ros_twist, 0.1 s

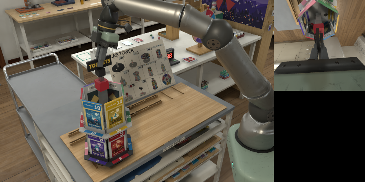R 665 49 1319, 24 24 -94, -72 70 0, 7. Base. Camera 389 890 1741, 14 -84 -53, -99 -15 -2

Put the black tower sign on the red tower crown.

twist: {linear: {x: 0.000, y: -0.002, z: -0.065}, angular: {x: 0.00, y: 0.00, z: 0.00}}
gripper: {position: 0.000}
cmd_vel: {linear: {x: 0.000, y: 0.000}, angular: {z: 0.00}}
